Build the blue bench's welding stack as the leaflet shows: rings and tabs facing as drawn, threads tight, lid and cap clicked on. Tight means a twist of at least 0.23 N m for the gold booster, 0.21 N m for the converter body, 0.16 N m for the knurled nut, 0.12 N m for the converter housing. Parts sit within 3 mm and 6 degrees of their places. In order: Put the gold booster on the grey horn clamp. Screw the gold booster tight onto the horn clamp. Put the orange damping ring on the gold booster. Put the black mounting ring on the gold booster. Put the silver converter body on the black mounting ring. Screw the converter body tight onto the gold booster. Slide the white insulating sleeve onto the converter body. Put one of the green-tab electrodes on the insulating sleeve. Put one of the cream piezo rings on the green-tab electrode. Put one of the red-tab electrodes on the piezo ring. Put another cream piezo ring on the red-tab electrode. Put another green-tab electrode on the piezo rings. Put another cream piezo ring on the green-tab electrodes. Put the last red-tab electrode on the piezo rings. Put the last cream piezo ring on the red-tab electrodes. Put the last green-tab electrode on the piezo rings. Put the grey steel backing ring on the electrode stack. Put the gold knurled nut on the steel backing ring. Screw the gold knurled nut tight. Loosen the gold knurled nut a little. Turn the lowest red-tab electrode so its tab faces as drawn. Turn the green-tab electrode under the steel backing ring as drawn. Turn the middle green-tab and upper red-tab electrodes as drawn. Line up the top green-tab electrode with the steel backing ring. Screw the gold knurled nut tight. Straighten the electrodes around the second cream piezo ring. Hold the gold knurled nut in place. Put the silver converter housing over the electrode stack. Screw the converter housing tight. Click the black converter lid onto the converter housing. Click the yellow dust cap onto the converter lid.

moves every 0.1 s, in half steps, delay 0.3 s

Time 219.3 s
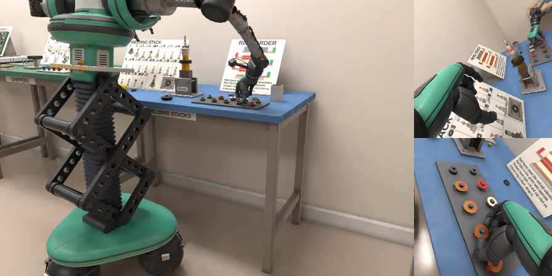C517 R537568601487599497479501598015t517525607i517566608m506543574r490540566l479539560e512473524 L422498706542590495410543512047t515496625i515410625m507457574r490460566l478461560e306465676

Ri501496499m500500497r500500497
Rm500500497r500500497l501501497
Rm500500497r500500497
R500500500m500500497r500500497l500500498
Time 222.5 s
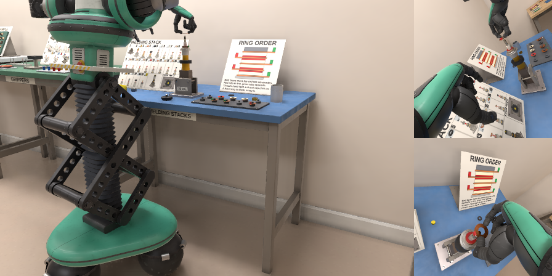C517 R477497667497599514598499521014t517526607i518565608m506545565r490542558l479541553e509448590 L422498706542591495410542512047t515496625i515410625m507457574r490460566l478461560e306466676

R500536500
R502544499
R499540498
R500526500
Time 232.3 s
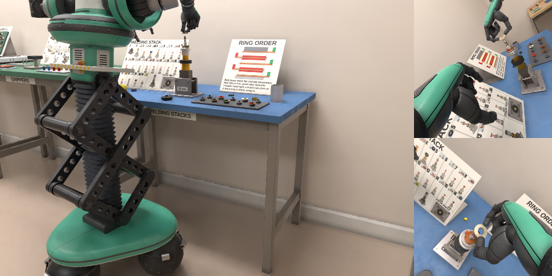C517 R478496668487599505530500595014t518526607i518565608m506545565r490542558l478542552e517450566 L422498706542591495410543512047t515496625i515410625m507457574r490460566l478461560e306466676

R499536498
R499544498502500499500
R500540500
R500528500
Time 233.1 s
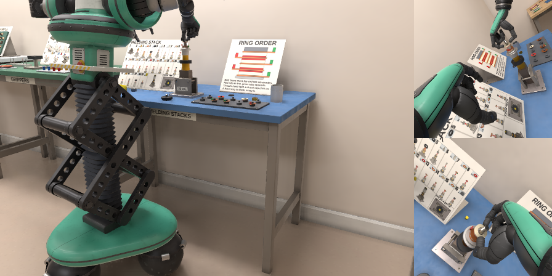C517 R478507668488599507530497595014t518526607i518565608m506545565r490542558l478542552e518454566 L422498706542590495410543512047t515496625i515410625m507457574r490460566l478461560e306466676

R500514500
R500518500e501500502
R500514500t499502498i501496498
R500506500t500501499i500499499
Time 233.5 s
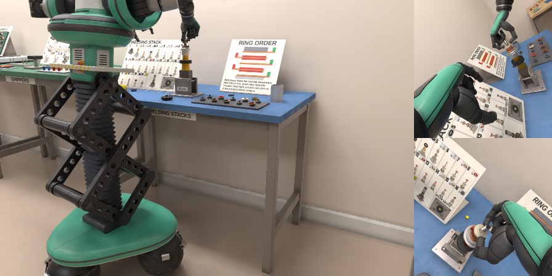C517 R478508668488599507530497595014t518526607i518565608m506545565r490542558l478542552e518455566 L422498706542590495410543512047t515496625i515410625m507457574r490460566l478461560e306466676

R499502498t500499500i500501500
Rt500498500i500501500
Rt500497500i500502500
Rt499496500i499505500m500499503r500500502l500499502
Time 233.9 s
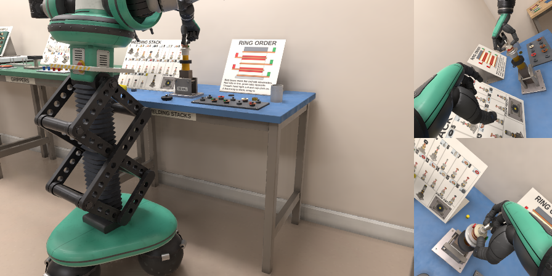C517 R478510668488599507530497595014t517526607i518566608m506545565r490542558l478542552e518454567 L422498706542590495410543512047t515496625i515410625m507457574r490460566l478461560e306466676

Rt499498500m500499506r500499504l501498503
Rm500500506l500499502
Rm500500505l501498503
Rm500500504r500500502l501498503
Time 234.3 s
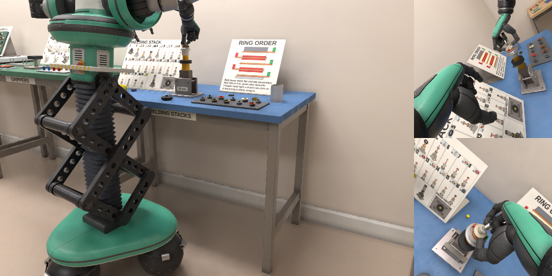C517 R478510668488599507530497595019t517523607i517569608m506544566r490541559l478541553e518454567 L422498706542590495410543512047t515496625i515410625m507457574r490460566l478461560e306466676

Rr500500502l501499503
Rr500500502
Rr500500502
R500496500r500500502l500500501
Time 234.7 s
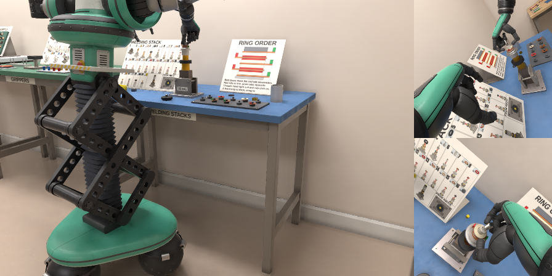C517 R478510668488599507530497595020t516523607i517571608m506544574r490541563l479538558e518454567 L422498706542590495410543512047t515496625i515410625m507457574r490460566l478461560e306466676

R500480500
R502464499l500501501
R507458496
R517466490t500498499i500502499
R542500473498506501500t500495500i500505500
R566534455498514501500e508522438
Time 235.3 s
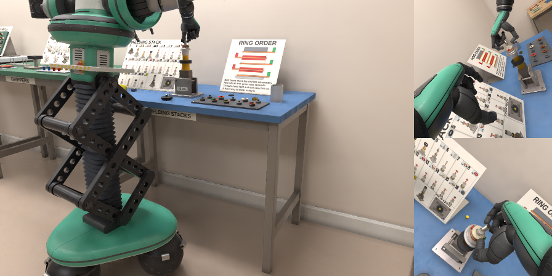C517 R478506668488599507530497595020t516523607i517571608m506544574r490541566l479539559e518453565 L422498706542590495410543512047t515496625i515410625m507457574r490460566l478461560e306466676

R580564438500526500500e505534421
R580576426500538500500e501540418
R570586418498546501500e496542421 Le503494501
R561588414498550501500e491542424
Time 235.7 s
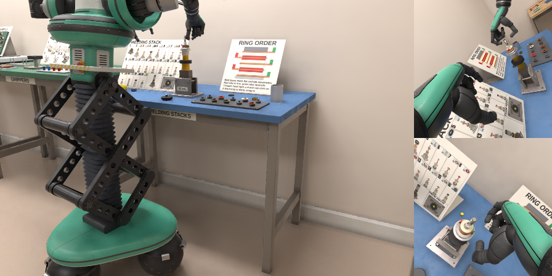C517 R488507661488599507536498593026t517518607i517576608m506544574r490541566l479539560e519457554 L422498706542590495410543512047t515496625i515410625m507457574r490460566l478461560e306466676

R553588412500552500500e487536429
R547594409497552499500
R538594406497550499500
R531594406498548501500
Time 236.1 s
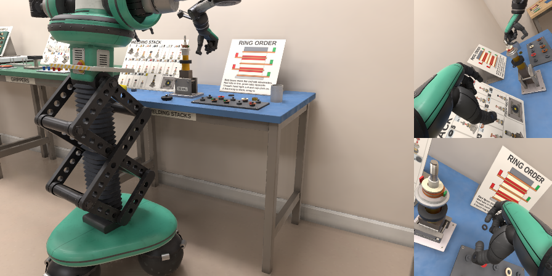C517 R502525645490599511564498577027t516518607i517576608m506544574r490541566l479539560e517465538 L422498706542590495410543512047t515496625i515410625m507457574r490460566l478461560e306465676

R520594410498540501500
R511590422498532501500
R504570447499520498500
R502548471499510498500
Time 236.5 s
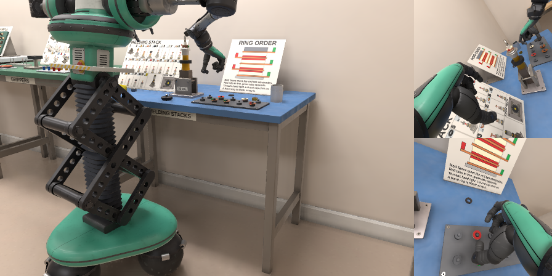C517 R510542628493599513585499553027t516518607i517576608m506544574r490541566l479539560e514470529 L422498706542590495410543512047t515496625i515410625m507457574r490460566l478461560e306466676

R501524490
hold
R500500500500500500500
hold
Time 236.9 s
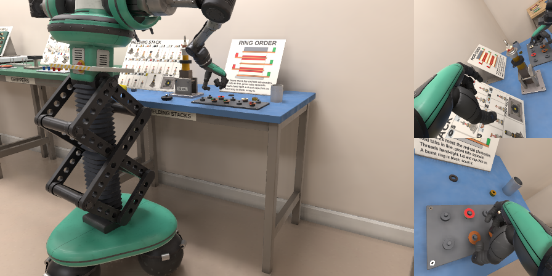C517 R511558616496599513592499538027t516518607i517576608m506544574r490541566l479539560e512474525 L422498706542590495410543512047t515496625i515410625m507457574r490460566l478461560e306466676

Rt500503500i500497500
R500508500t500502499i500498499
R500520500t500504499i500496498m500500498r500500498l500500498
R499534498t500503500i500497500m500500501r500500501l500499500
R499542498t500501500i500498500m500499500r499500500
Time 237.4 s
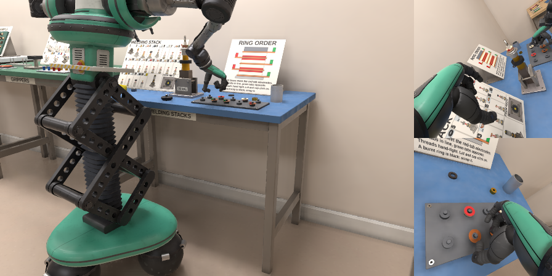C517 R511559616496599513592499538024t516520607i517574608m506544574r490541566l479539560e512474526 L422498706542590495410543512047t515496625i515410625m507457574r490460566l478461560e306465676

R500536500i500499501m500500501r500500501l500500501
R498524501t500499500i500498500
Rt500502499i500496499m500500498r500500499l500501498
Rt501504500i501496500m500500501r500500501l501500500
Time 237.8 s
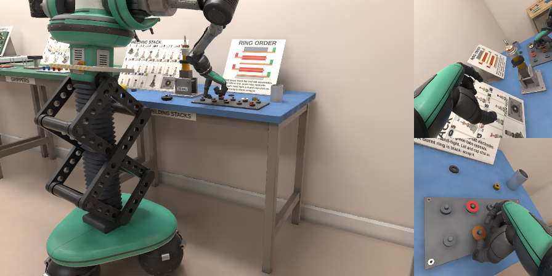C517 R511566615495599513592499538020t517522606i517571607m506543574r490540566l479539560e514476529 L422498706542591495410543512047t515496625i515410625m507457574r490460566l478461560e306466676

Rt501504500i501496500m500500501r500500501
Rt500504501i500496501r500500501l500500501
Rt500502500i499500500
Rt500501499i500498499m500500499r500500499
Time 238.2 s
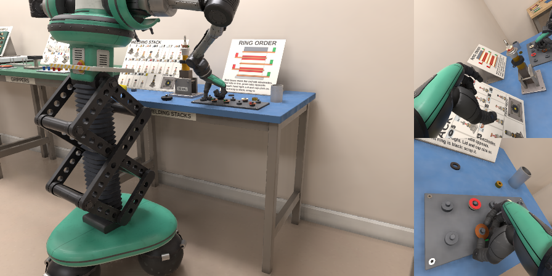C517 R511568616495599513592499538016t517524606i517567607m506543574r490540566l479539559e514476530 L422498706542590495410543512047t515496625i515410625m507457574r490460566l478461560e306465676

Rt500502498i501496498m500500497r500500497l500500497
Rt500502499l501500497
Rt500503499i501495499m500500497r500500497
Rm500500497r500500497l501501498
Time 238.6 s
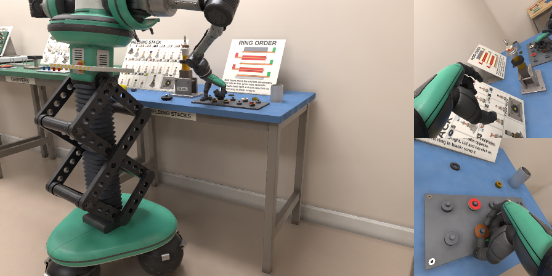C517 R511567616496599513592499538015t517525606i517567607m506543574r490540566l478539559e514476530 L422498706542590495410543512047t515496625i515410625m507457574r490460566l478461560e306466676

Rm500500497r500500497l500500498
Rm500500497r500500497l500500498
Rm500500497r500500497l500500498
R500494500
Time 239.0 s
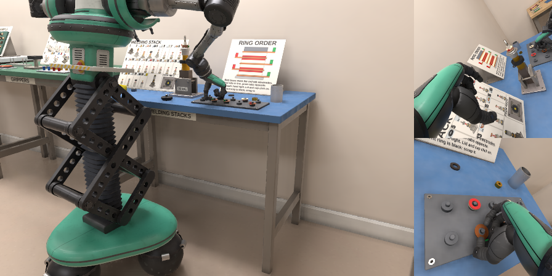C517 R511567615496599513592499538014t517526607i518567608m506544569r490540561l479540555e514476530 L422498706542590495410543512047t515496625i515410625m507457574r490460566l478461560e306466676

R500484500m500501498r500501498l500501498
R501462502
R500440504500498500500
R501410513500486500500m500500499r499502499l500501500
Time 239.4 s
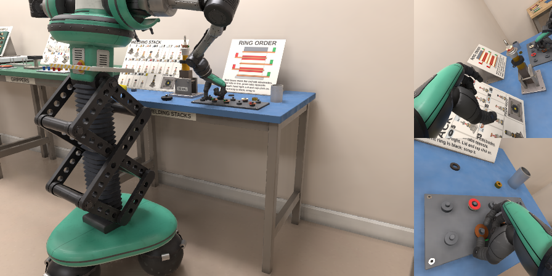C517 R511566615496599513592499538014t517526607i518567608m506544566r490540558l479540553e514476529 L422498706542591495410543512047t515496625i515410625m507457574r490460566l478461560e306466676

R499386526500472500500
R495376544500456500500
R492378558500444500500
R488382571500432500500
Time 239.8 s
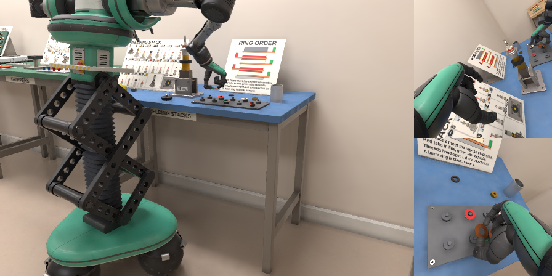C517 R511549618495599513588499547014t517526607i518567608m506544565r490542557l478541552e510473522 L422498706542590495410543512047t515496625i515410625m507457574r490460566l478461560e306466676

R481388580500426500500
R472394588501422502500
R462400591501420502500
R452404592500420500500e533462594
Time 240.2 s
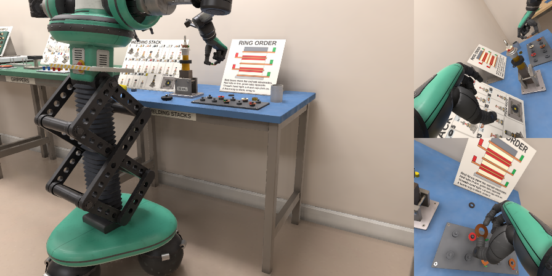C517 R508525632490599508559499581014t517526607i518567608m506544565r490543557l478541552e511469523 L422498706542590495410543512047t515496625i515410625m507457574r490460566l478461560e306466676

R443412593500422500500e528458609
R430420591500428500500e519460621
R421432587501434502500e509466620
R413452578501446502500
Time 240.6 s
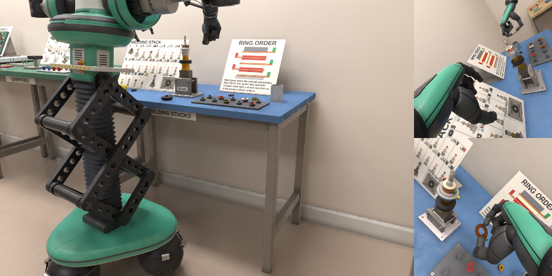C517 R500507648487599502514500599014t517526606i518567608m506544565r490543557l478541552e516464536 L422498706542591495410542512047t515496625i515410625m507457574r490460566l478461560e306465676

R415474565501458502500
R438504540500474500500
R467522519500488500500
R490520503
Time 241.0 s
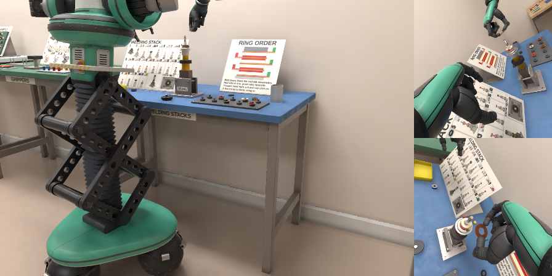C517 R484495665487599496471500596014t517526606i518567608m506544565r490543557l478541552e519457560 L422498706542591495410542512047t515496625i515410625m507457574r490460566l478461560e306465676

R499510498
R502500499503500501500
hold
hold
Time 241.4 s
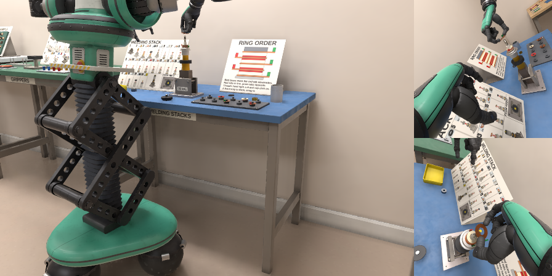C517 R478497669488599495462500593014t517526606i518567608m506544565r490543557l478541552e518458569 L422498706542591495410543512047t515496625i515410625m507457574r490460566l478461560e306465676

R499500498504502491500
R498498497509506483500
R495496496513506479500
R495498496511506480500
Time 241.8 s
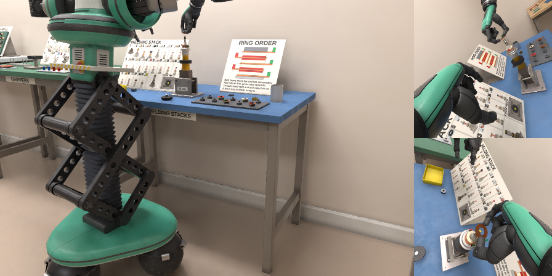C517 R478498669489599496463499593014t517526606i518567608m506544565r490543557l478541552e518458569 L422498706542590495410543512047t515496625i515410625m507457574r490460566l478461560e306465676

R497498499508504486500
R500500500
hold
hold
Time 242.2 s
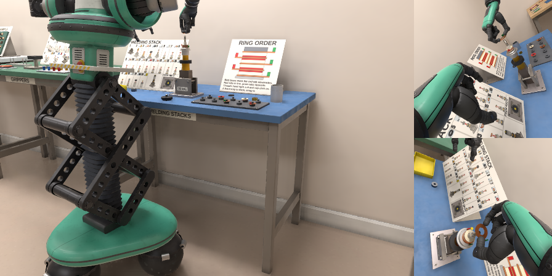C517 R477497668503600504466497594014t517526606i518567608m506544565r490543557l478541552e518455567 L422498706542590495410543512047t515496625i515410625m507457574r490460566l478461560e306465676

hold
hold
R499510498500494500500
R499522498503490501500e503508494
R501536497e503512494 Le503500501
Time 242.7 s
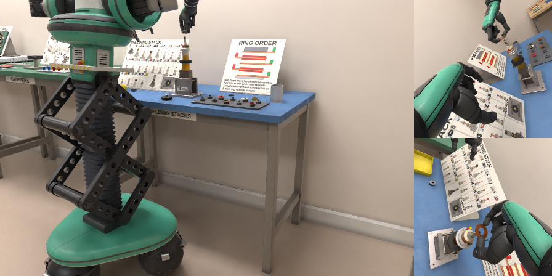C517 R478497668503600505466497594014t517526606i518567608m506544565r490543557l478541552e518455567 L422498706542590495410543512047t515496625i515410625m507457574r490460566l478461560e306465676

R501544497e502514496
R500536500
R500528500
hold
